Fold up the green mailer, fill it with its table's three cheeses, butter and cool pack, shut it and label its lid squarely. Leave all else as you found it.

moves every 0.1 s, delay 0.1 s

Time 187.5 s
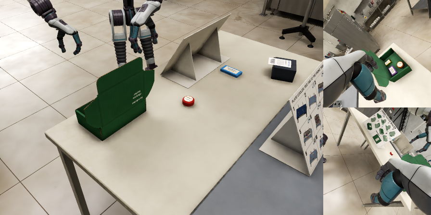C539 R386670584496598479598500479053t522522653i530594654m506594655e296539647 L490631518516598486567500574086t522496653i530389655m506389654e576588627

L500500500 B508535500
B509537500
B509538500
B509538500
B509538500
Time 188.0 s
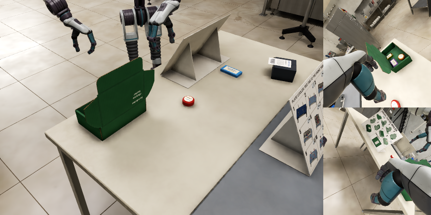C539 R405670585496598479598500479053t522522653i530594654m506594655e316539649 L510631519516598486567500574086t522496653i530389655m506389654e596588629

B508537500
B508535500
B507532500
B507528500
B505524500
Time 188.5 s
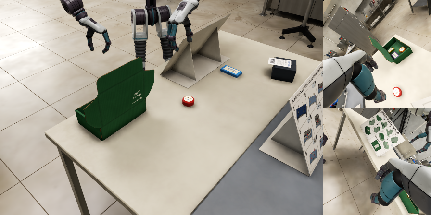C539 R422670587495598479598500479053t522522653i530594654m506594655e331539650 L526631521516598486567500574086t522496653i530389655m506389654e611588630

B504519500
B503514500
B502508500
hold
hold
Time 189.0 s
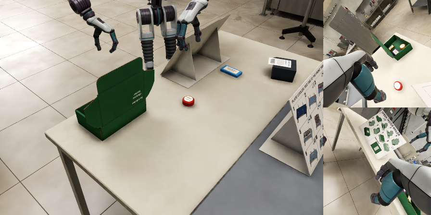C539 R430670588495598479598500479053t522522653i530594654m506594655e340539651 L534631521516598486567500574086t522496653i530389655m506389654e620588631

hold
hold
hold
hold
hold
